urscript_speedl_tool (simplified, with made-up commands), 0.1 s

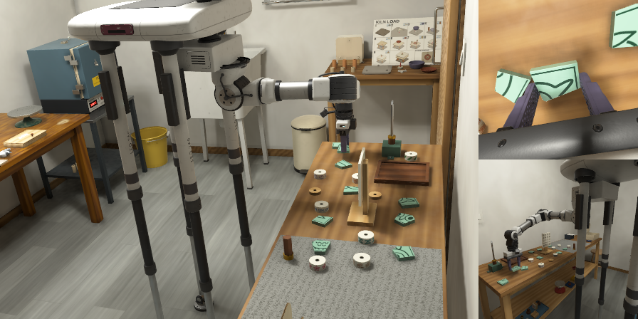R 340 825 1916, 1 100 -1, 32 1 95, 56. Base. Camera 877, -4 40 92, 99 10 0

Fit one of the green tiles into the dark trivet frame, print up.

speedl(in_tool([-0.191, -0.104, -0.087, 0.00, 0.00, 1.22]), a=5)
rq_move(148)
set_base([0.000, 0.000, 0.00])
